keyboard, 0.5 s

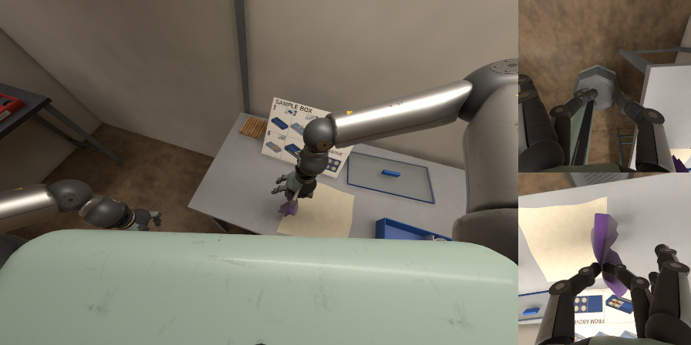R 137 610 238, 0 100 0, -93 0 37, 0, tips 0 -13 144, 23 79 145, 0 4 145, -23 78 145. L -395 676 125, 1 100 1, 45 -1 89, 20, tips 0 20 145, 23 -101 130, 0 -18 147, -23 -102 129. Base. Camera 820, 0 88 47, 100 0 0

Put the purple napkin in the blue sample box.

R> d113 r9 s44 q1
